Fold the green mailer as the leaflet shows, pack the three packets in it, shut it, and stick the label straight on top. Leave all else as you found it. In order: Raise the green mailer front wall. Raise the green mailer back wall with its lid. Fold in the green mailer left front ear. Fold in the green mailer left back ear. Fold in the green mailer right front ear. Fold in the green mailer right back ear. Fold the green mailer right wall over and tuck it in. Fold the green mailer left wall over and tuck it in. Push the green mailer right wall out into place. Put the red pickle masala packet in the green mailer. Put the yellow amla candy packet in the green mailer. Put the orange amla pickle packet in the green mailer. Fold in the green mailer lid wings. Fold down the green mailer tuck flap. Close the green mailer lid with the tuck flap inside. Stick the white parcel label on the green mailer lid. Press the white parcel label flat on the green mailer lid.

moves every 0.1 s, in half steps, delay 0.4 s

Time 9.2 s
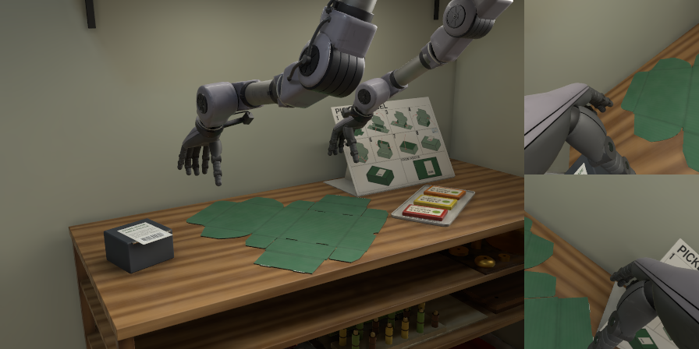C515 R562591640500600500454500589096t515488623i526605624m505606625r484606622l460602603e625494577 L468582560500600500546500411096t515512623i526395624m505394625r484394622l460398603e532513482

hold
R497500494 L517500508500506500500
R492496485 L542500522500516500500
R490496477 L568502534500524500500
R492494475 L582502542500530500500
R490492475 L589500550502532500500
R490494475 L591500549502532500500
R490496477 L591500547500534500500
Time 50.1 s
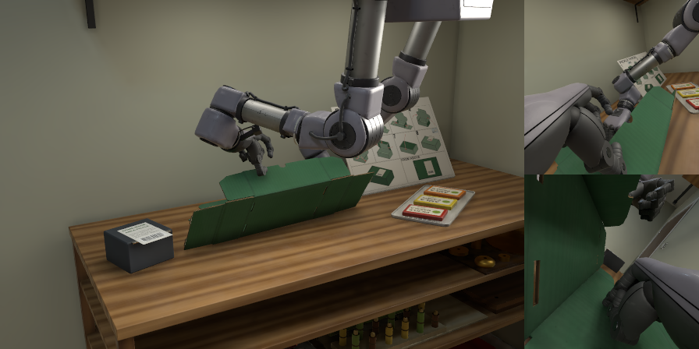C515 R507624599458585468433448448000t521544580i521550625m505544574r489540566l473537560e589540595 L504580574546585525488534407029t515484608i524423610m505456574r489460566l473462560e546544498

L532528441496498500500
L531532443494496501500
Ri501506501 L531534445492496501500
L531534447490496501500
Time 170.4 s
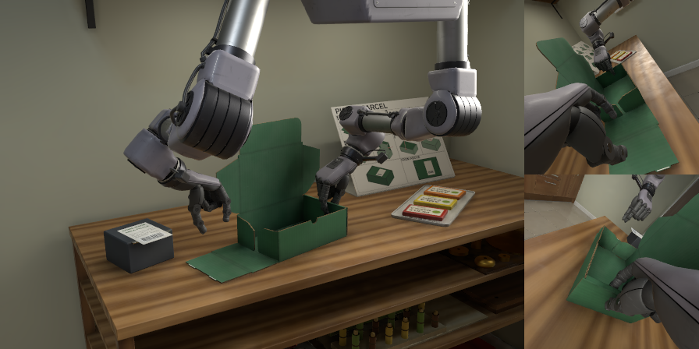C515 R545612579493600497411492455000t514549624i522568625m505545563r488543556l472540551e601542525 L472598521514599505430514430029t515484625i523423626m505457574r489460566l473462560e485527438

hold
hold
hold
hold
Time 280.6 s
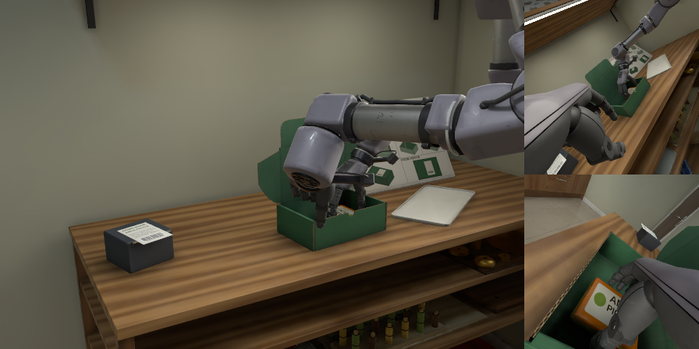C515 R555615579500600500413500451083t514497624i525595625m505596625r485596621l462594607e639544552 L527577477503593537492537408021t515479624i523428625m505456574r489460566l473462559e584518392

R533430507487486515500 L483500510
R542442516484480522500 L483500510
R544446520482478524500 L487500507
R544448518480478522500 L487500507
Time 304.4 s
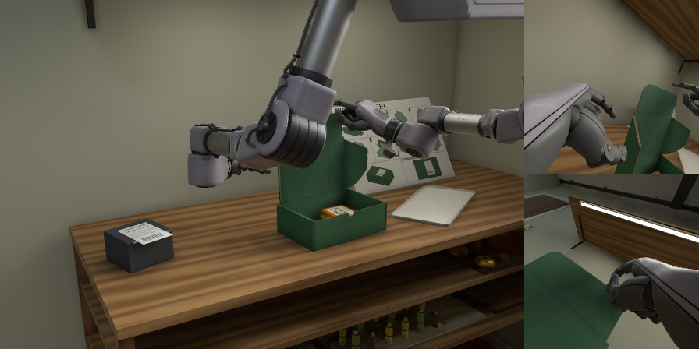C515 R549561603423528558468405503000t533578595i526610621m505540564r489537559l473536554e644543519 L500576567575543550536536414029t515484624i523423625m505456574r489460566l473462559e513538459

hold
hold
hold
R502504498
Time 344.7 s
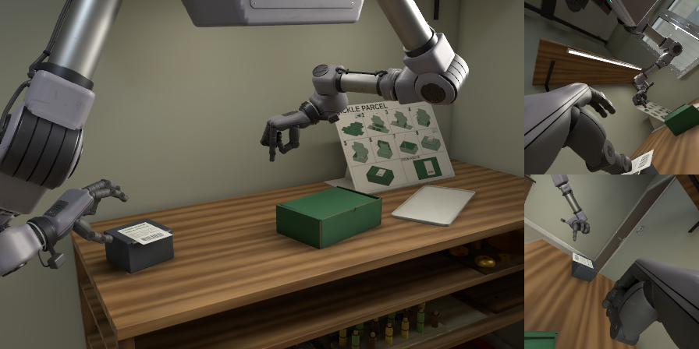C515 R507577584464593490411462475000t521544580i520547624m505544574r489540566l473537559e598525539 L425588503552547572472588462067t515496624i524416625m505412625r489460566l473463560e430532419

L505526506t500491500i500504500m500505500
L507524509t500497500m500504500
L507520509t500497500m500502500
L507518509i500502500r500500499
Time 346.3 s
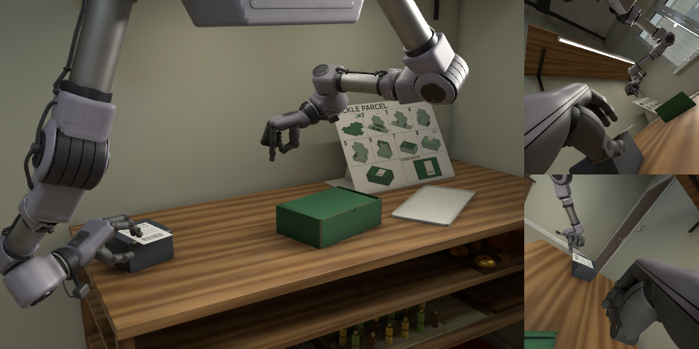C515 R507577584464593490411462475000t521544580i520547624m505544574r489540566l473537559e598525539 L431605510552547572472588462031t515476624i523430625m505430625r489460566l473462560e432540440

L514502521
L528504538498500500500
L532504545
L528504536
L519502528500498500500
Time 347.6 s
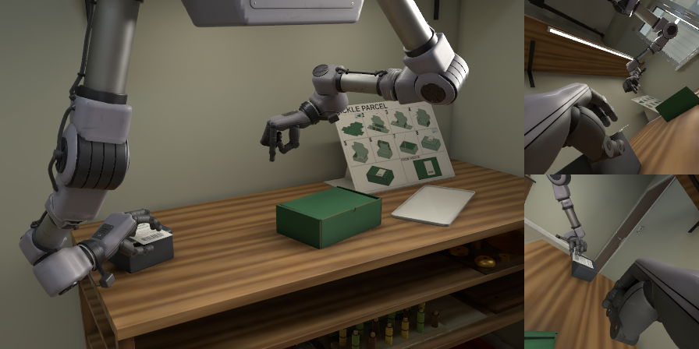C515 R507577584464593490411462475000t521544580i520547624m505544574r489540566l473537559e598525539 L439606522551547572473588461031t515476624i523430625m505430625r489460566l473462560e438542445

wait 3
Lt500498500i500501500m500501500
L500500498t500494500i500504500m500504500
hold
Lt500495500i500504500m500505500
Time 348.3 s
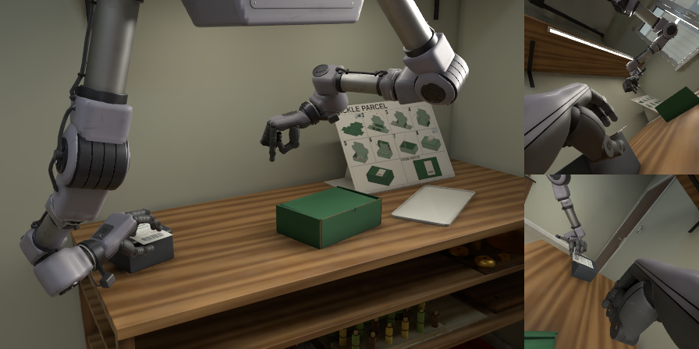C515 R507577584464593490411462475000t521544580i520547624m505544574r489540566l473537559e598525539 L439606522551547572473588461031t515476624i523430625m505430625r489460566l473462560e438542444

Lt500496500i500504500m500505500
Lt500496500i500504500m500505500
Lt500496500i500505500m500505500
Lt500496500i500505500m500505500
Lt500496500i500505500m500505500
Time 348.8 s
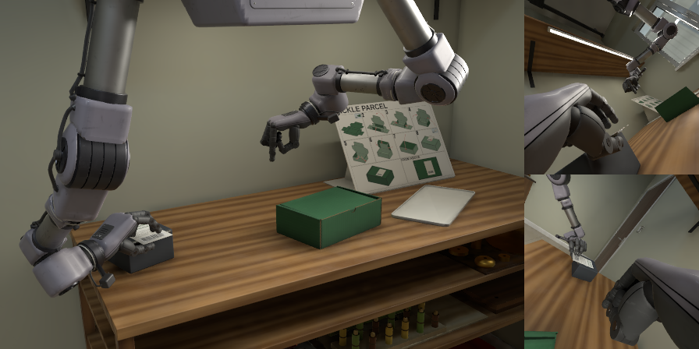C515 R507577584464593490411462475000t521544580i520547624m505544574r489540566l473537559e598525539 L439606521551547572473588461019t515469624i522435625m505436625r489460566l473462560e438542444

Lt500496500i500505500m500505500
Lt500496500i500505500m500505500
Lt500495500i500505500m500505500
Lt500495500i500505500m500505500
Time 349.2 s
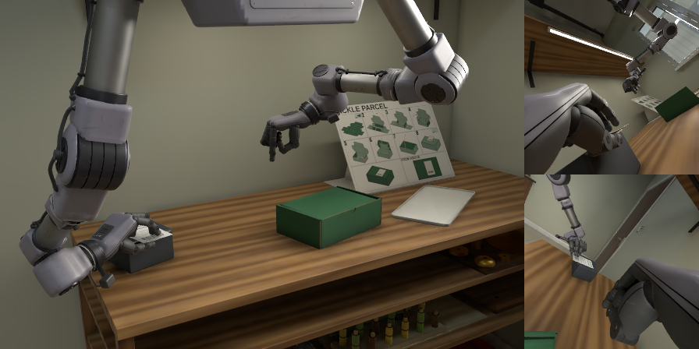C515 R507577584464593490411462475000t521544580i520547624m505544574r489540566l473537559e598525539 L439606521551547572473588461008t515465624i522441625m505442625r489460566l473462560e438542444

Lt500498499i500501499m500501499
Lt501493497i500503498m500502498r500500498l500500499
Lt501489496i500504498m500504497r500500497l500500497
Lt501488495i500505498m500505497r500500497
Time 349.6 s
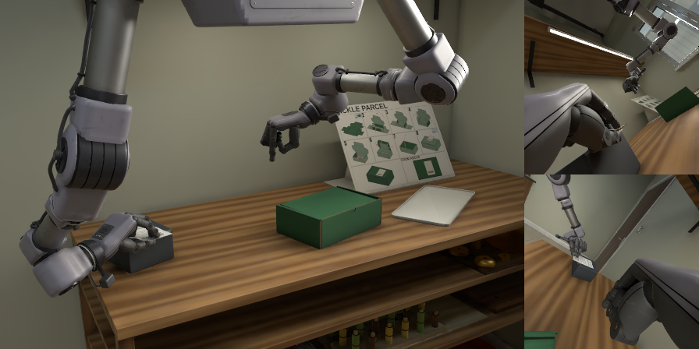C515 R507577584464593490411462475000t521544580i520547624m505544574r489540566l473537559e598525539 L439606521551547572473588461001t515462625i521445626m505447626r489460566l473462560e438542444

Lt501489496r500500497l500500497
Lr500500497l500500498
Lr500500497l500500498
Lr500500497l500500498
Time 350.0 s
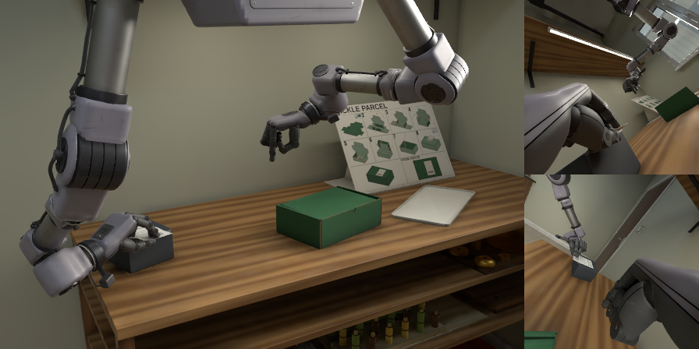C515 R507577584464593490411462475000t521544580i520547624m505544574r489540566l473537559e598525539 L439606521551547572473588462000t515460624i521446625m505446625r489460564l473462557e438542444

Lm500506498r500499497l500499498
hold
Lr500499498l500499498
hold
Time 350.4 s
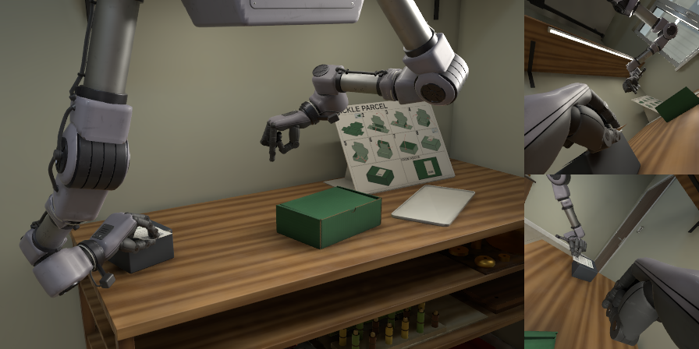C515 R507577584464593490411462475000t521544580i520547624m505544574r489540566l473537559e598525539 L439606522551547572473588462000t515460624i521446625m505447625r489460560l473462555e438542444

hold
R487502491500498502500 L505500493r500499499l500499499
R472506485501494506500 L513500485
R466508477499492508500 L520496478
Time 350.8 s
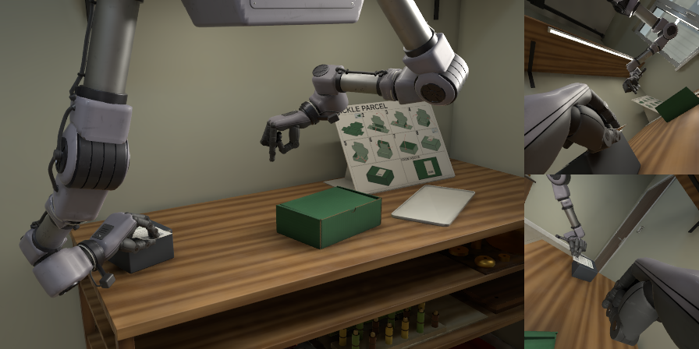C515 R507577584464593490411462475000t521544580i520547624m505544574r489540566l473537559e598525539 L439606522551547572473588462000t515460624i521446625m505447625r488458557l473461552e438542444

R466508477499492508500 L520486478
R459508476499490508500 L516466480
R453508472501488510500 L512446483
R449510469499488512500 L513434485
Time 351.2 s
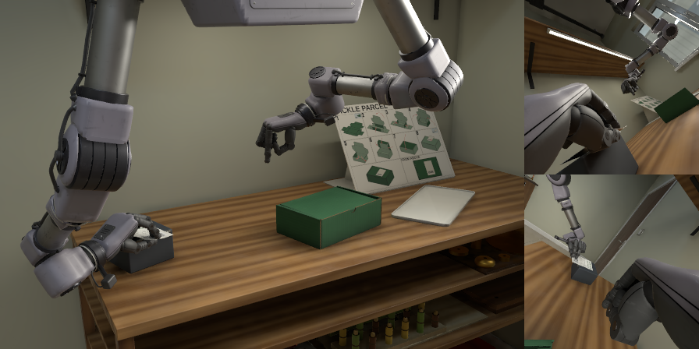C515 R502578581460591488413459472000t521544580i520547624m505544574r489540566l473537559e593530536 L441606519551547572473588461000t515459624i521447625m505447625r488457556l472460551e440542441

R451510471499490510500 L517430490502502498500
R453510472499490510500 L525440508499502490500
R453510474501488510500 L533454527496504482500
R455510474501488510500 L541472552492508475500
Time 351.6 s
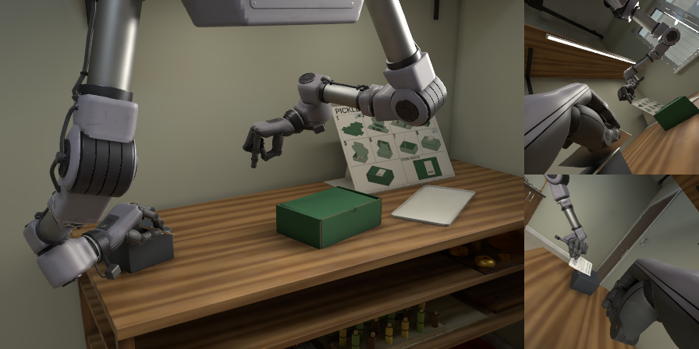C515 R492580575455588484419452466000t521544580i520547624m505544574r489540566l473537559e582537531 L444596515551548572472588461000t515458623i521446625m505448625r488457556l472460551e445539427

R457508476499490510500 L545486570489510469500
R464506479499492508500 L550490578489510467500
R468506481499494506500 L549492576489510469500
R474506484500494504500 L540494560492508475500
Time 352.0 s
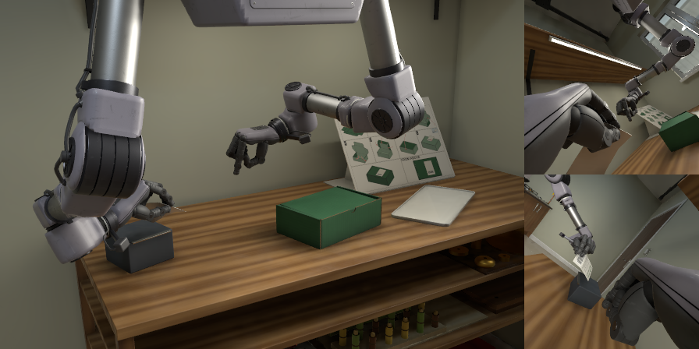C515 R482582568450584480426446459000t521544580i520547624m505544574r489540566l473537559e569542526 L451585520559544568481589459000t515458623i521446625m505448625r488457556l472460551e451539426

R477504488500494504500 L526496544494506480500
R487502491 L514498523
L505500506498500498500t500493498m500505497
hold
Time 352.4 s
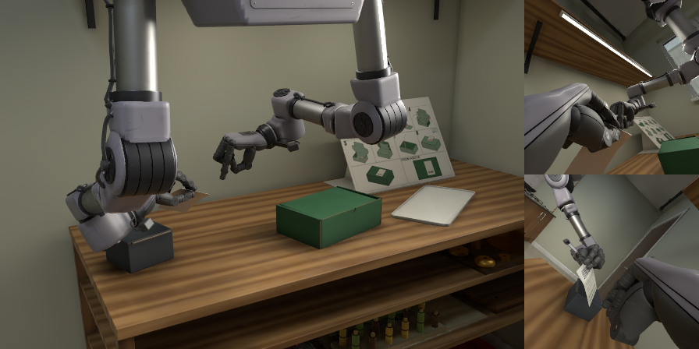C515 R475583564446581477431442456000t521544580i520547624m505544574r489540566l473537559e560543524 L462583536572533561499588453000t515458623i521446625m505448625r488457556l472460551e458544442

R500500500 L500500498
B500499500
B499495501
B497486502
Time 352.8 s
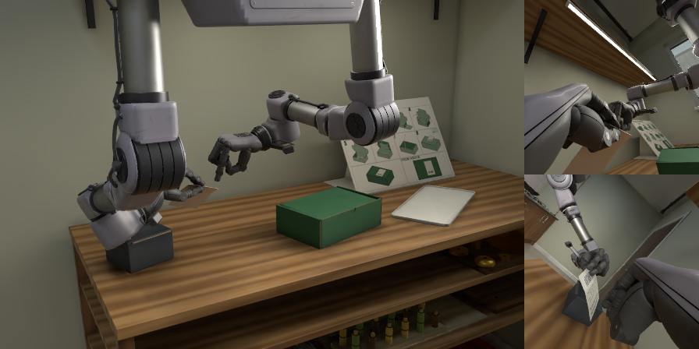C515 R473584563446581476432442455000t521544580i520547624m505544574r489540566l473537559e558544523 L464583539574531559502587451000t515459624i521446625m505448625r488457556l472460551e459544444

B495476503
B493466505
B491458506
B489450508
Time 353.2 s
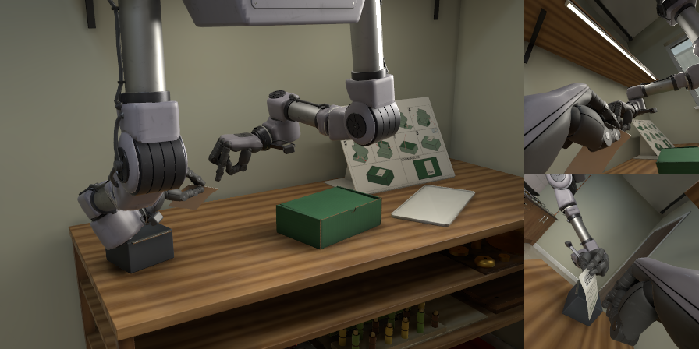C515 R474584564446581476433441455000t521544580i520547624m505544574r489540566l473537559e561544524 L465583539574531559502587451000t515459624i521446625m505448625r488457556l472460551e462544445

B488444509
B487439509
B486437509
B486434510
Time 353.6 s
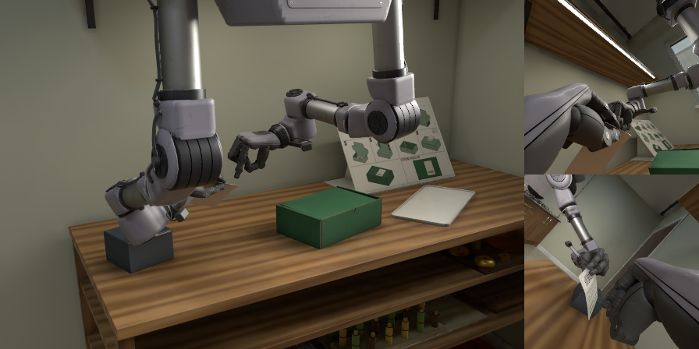C515 R489584570446581475433442454000t521544580i520547624m505544574r489540566l473537559e576544532 L481583546573531561503587451000t515459624i521446625m505448625r488457556l472460551e478544452

B486434510
R498500500500500502500 B486434510
B487436509
L500500500 B488441509
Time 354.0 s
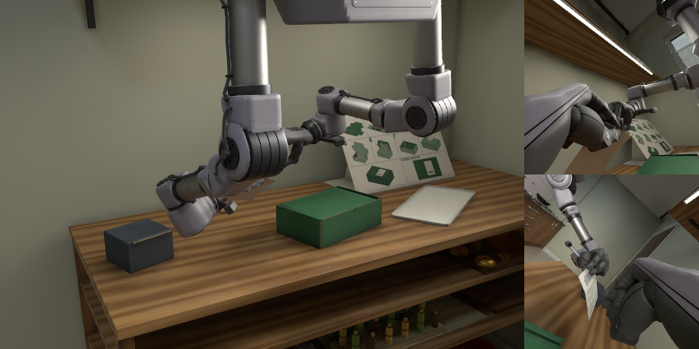C515 R513584581447581474435442452000t521544580i520547624m505544574r489540566l473537559e600544546 L505583556571531563504587452000t515459624i521446625m505448625r488457556l472460551e505544462

B489445508
B490453507
B491460506
B493468505
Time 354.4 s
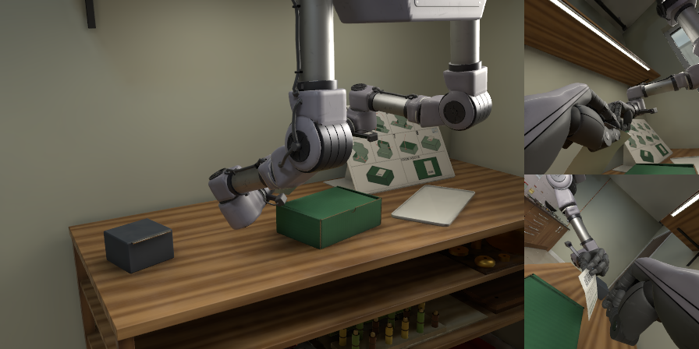C515 R536584593447580472437441450000t521544580i520547624m505544574r489540566l473537559e624544560 L529583568569531565506587452000t515459624i521446625m505448625r488457556l472460551e532544474

B495477503
B497487502
hold
hold
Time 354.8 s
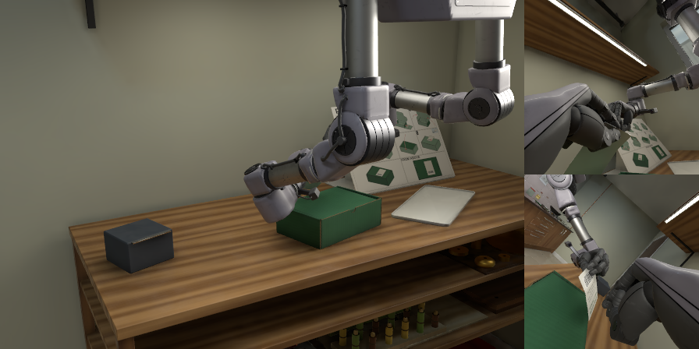C515 R551584601448580471437441449000t521544580i520547624m505544574r489540566l473537559e640544570 L544583576568531566507587452000t515459624i521446625m505448625r488457556l472460551e549544482

hold
hold
hold
hold
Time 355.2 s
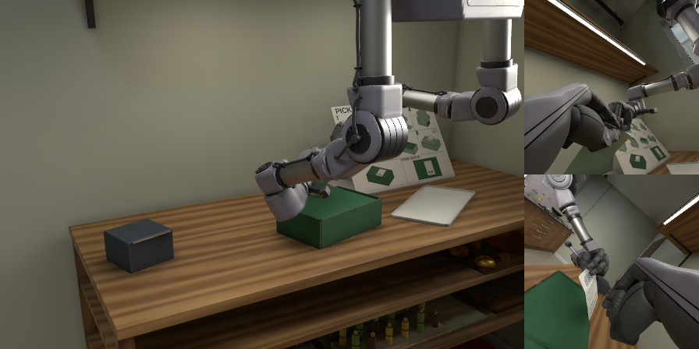C515 R553584602448580471438441448000t521544580i520547624m505544574r489540566l473537559e642544572 L546583577568531566507587452000t515459624i521446625m505448625r488457556l472460551e552544483

hold
R493506493 L502508500505506506500
R487514485 L506516499511512513500
R480516482 L506522497516516517500
R480516482 L508524497516516517500
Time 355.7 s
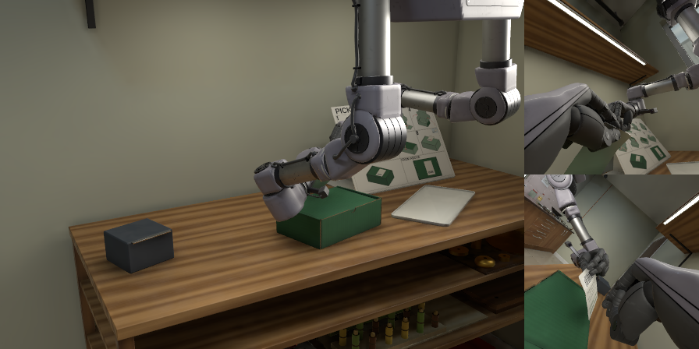C515 R553584602448580471438441448000t521544580i520547624m505544574r489540566l473537559e642544572 L546583577568531566507587452000t515459624i521446625m505448625r488457556l472460551e552544483

R480518478 L506522497511514515500
R480522476 L506520497509512513500
R477522474 L507520493
R478520476 L509524491
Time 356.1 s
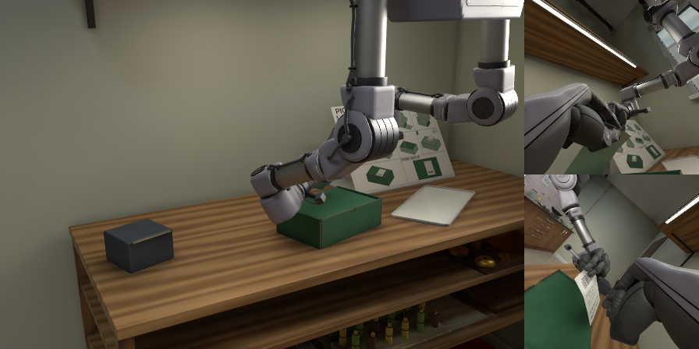C515 R550586599448580471438441449000t521544580i520547624m505544574r489540566l473537559e638544568 L548587577571532563494591459000t515459624i521446625m505448625r488457556l472460551e547545490

R482516480 L509526489
R485512485500502500500 L509524491
R487512487 L509524491
R491512487 L507522489
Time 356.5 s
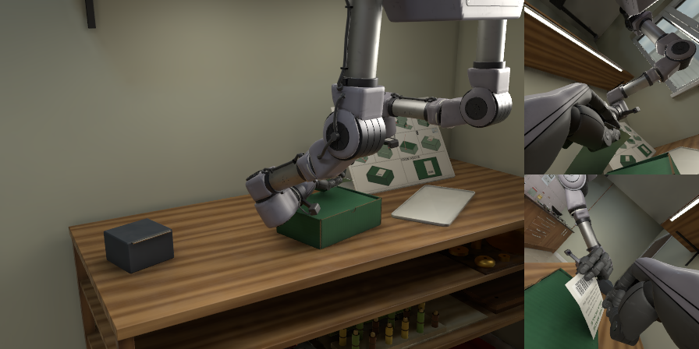C515 R546591594448580471438441448000t521544580i520547624m505544574r489540566l473537559e632545563 L549591576572534560485593465000t515459624i521446625m505448625r488457556l472460551e544545494

R493506493 L503514494
hold
hold
hold
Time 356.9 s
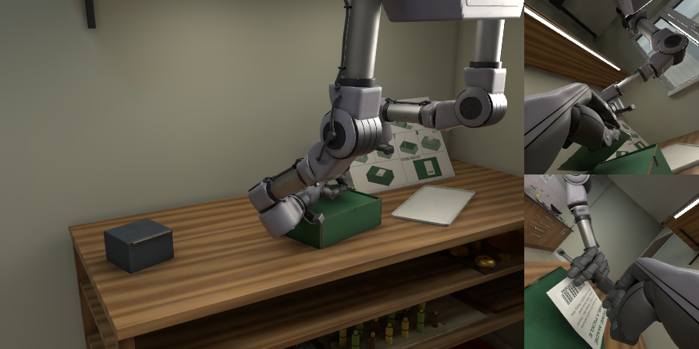C515 R542594591448580471437441449000t521544580i520547624m505544574r489540566l473537559e629544561 L551597574572534560486593465000t515459624i521446625m505448625r488457556l472460551e542544496

hold
hold
hold
L498500498
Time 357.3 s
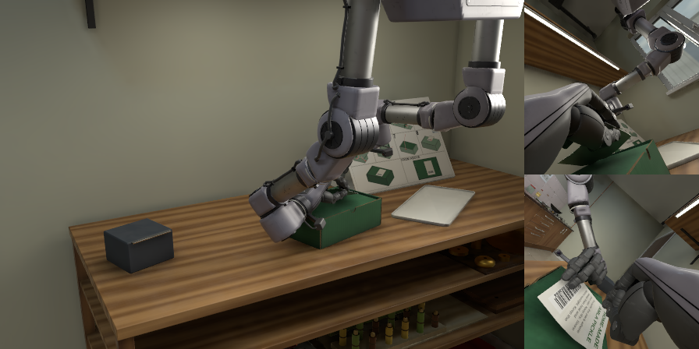C515 R542594590448580471437441449000t521544580i520547624m505544574r489540566l473537559e629544561 L552598573572534560485593465000t515459624i521446625m505448625r488457556l472460551e542544496

hold
hold
hold
R500518500 L500500502
R500536500 L500502502
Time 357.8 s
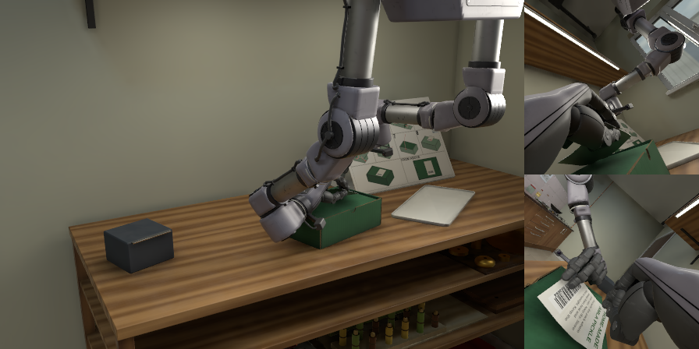C515 R542594590448580471437441449000t521544580i520547624m505544574r489540566l473537559e629544561 L551598573572534560485593465000t515459624i521446625m505448625r488457556l472460551e542544496

R500536502 L500502504
R500526502 L500502504500502500500
R500520500
R500518500
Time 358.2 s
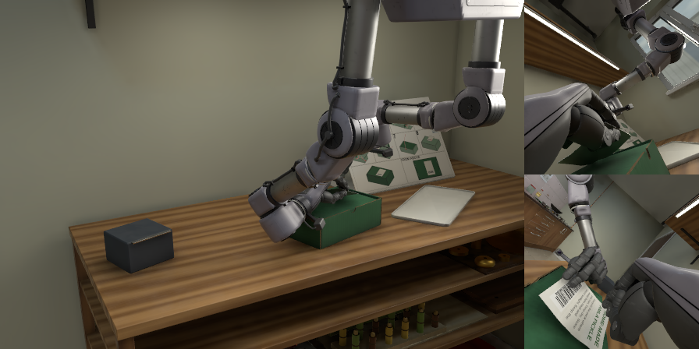C515 R542597590448580471437441449000t521544580i520547624m505544574r489540566l473537559e628544562 L551598573572534560485593465000t515459624i521446625m505448625r488457556l472460551e542544497

L500500502
R500504500
hold
R500500500
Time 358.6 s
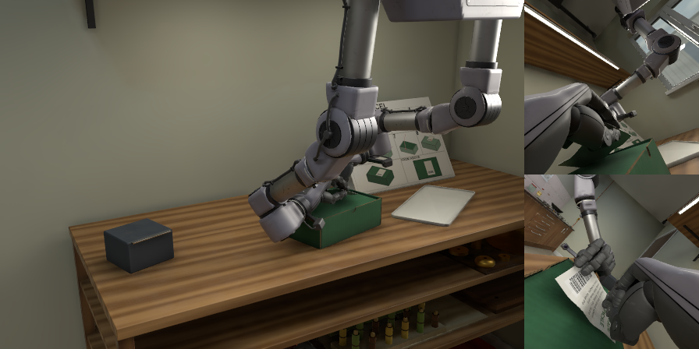C515 R542603590448580471437441449000t521544580i520547624m505544574r489540566l473537559e627544564 L551598574573534560485592465000t515459624i521446625m505448625r488457556l472460551e541544498

R500500500
R500504500500502498500
R500508500
R500510500
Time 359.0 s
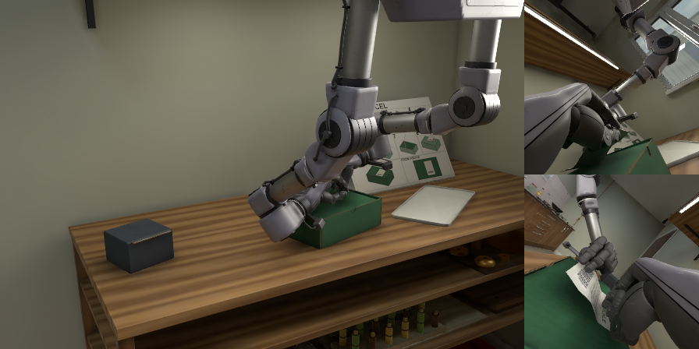C515 R542604590448580471437441449000t521544580i520547625m505544574r489540566l473537559e627544564 L551598574572535560485592465000t515459624i521446625m505449624r488457556l472460551e541544498

R500512502500502500500 L502500500
hold
hold
Ri500497499 Lt500490496m500503498
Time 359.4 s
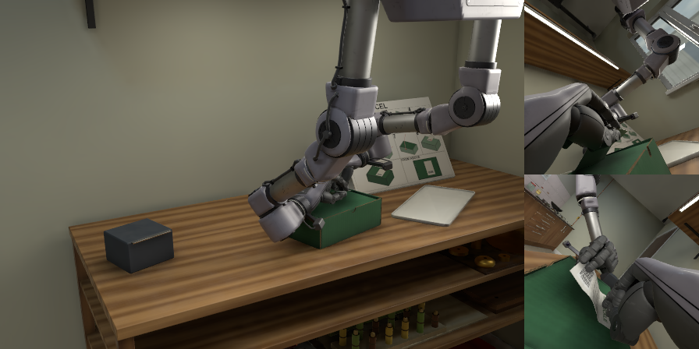C515 R542604590448581471436441450000t521544580i520548625m505544574r489540566l473537559e627544564 L551598574572534560485592465000t515459624i521446625m505449624r488457556l472460551e541544498

hold
Ri500496499 Lt500493498i500503499m500502499
Lt500498500i500501500m500501500
Ri500496498 Lt500501500i500499500m500500501
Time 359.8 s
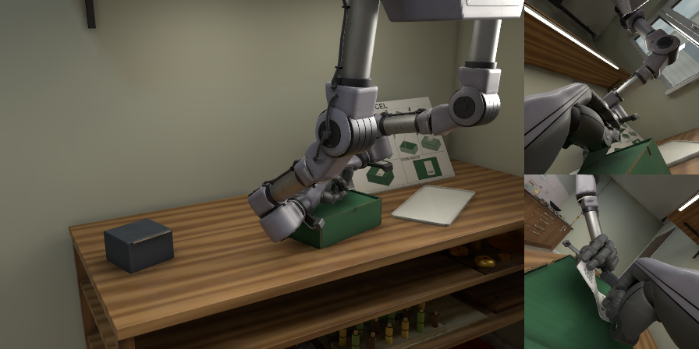C515 R542605591448580472436441450000t521544580i521549625m505544574r489540566l473537559e627544564 L551598574573534560485592465000t515460624i521446625m505449624r488457556l472460551e541544498

Lm500499500
Lt500501500i500499500m500498500
Ri500497499 Lt500501500i500498500
Lt500503500i500497500m500496500
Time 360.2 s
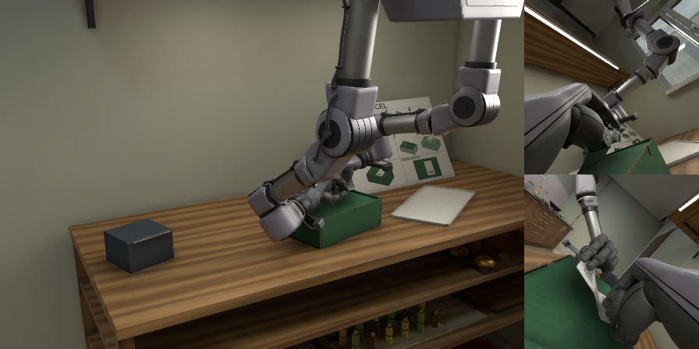C515 R542605590448580471436441450000t521544580i520548625m505544574r489540566l473537559e627544564 L551598574573535559485592465000t515460624i521446625m505449624r488457556l472460551e541544498

Lt500508500i501493500m500492500r500501503l500501502
Ri500498499 Lt500512500i501491501m500490501r500501505l500501504
R500508500 Lt500511500i501494501m500492501r500501505l500501505
Lt500508500m500495501r500501505l500501505
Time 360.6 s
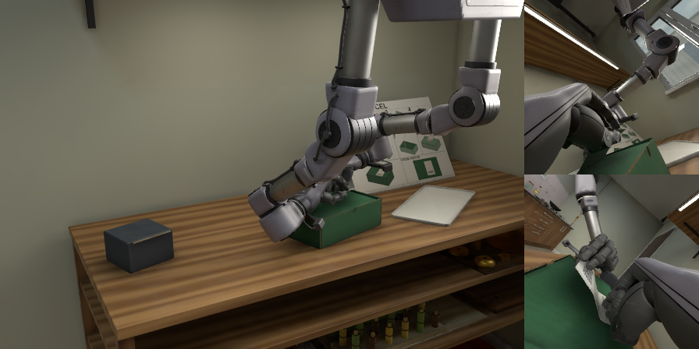C515 R542605590448580472436441450000t521544580i520547625m505544574r489540566l473537559e627544564 L552598574573535559485592465001t515462624i521444625m505447624r488457556l472460551e541544498

Li500499500r500501505l500501504
Ri500498499 Lr500501504
Lt500500499
L500500500t500497500l500500501
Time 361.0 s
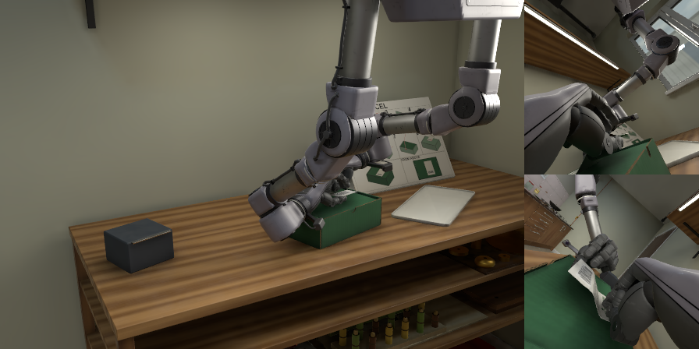C515 R542605590448580472436441451000t521544580i520547624m505544574r489540566l473537559e627544564 L552598574573535559485592465022t515473624i522436626m505437625r488459561l473461556e542544498

Lt500496500
hold
L504500496t500498500
L507500489
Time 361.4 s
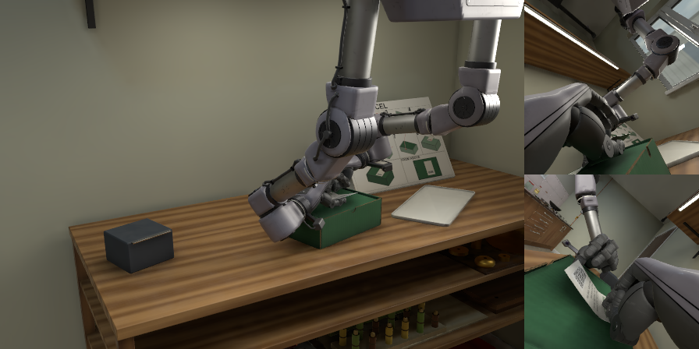C515 R542605590448580472436441450000t521544580i520547624m505544574r489540566l473537559e627544564 L552598574573535559485592465025t515475624i522435626m505435625r489460566l473462559e541544498

hold
Ri500499500
hold
hold
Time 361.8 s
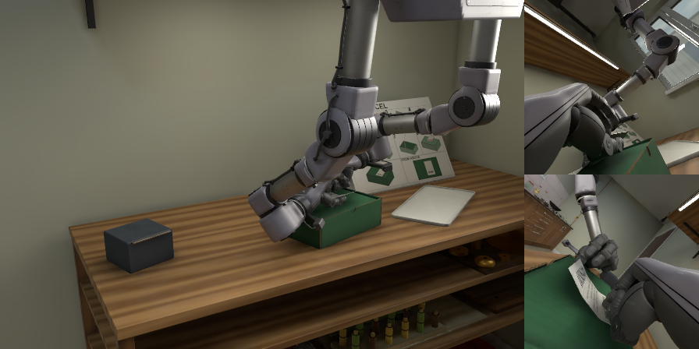C515 R542605590448580472436441450000t521544580i520547624m505544574r489540566l473537559e627544564 L552598573573535559485592465021t515472624i522435626m505435625r489460566l473462560e542544497

L507500487
L509500473
L500498460
L484494459
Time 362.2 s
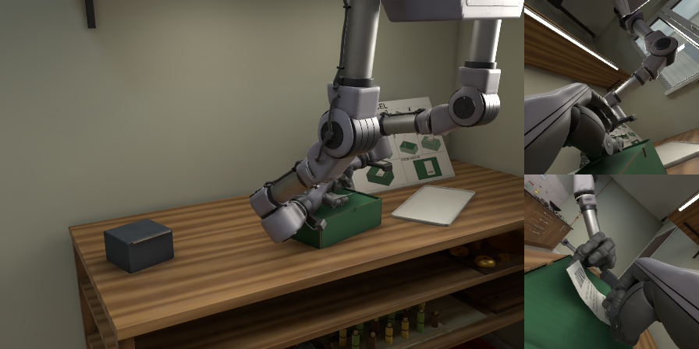C515 R542605591448580472436441450000t521544580i520548625m505544574r489540566l473537559e627544564 L552598572573534560485592465021t515472624i522435626m505435625r489460566l473462560e542544496

Ri500496498 L472488459
L466484459
L458470458
L454456460
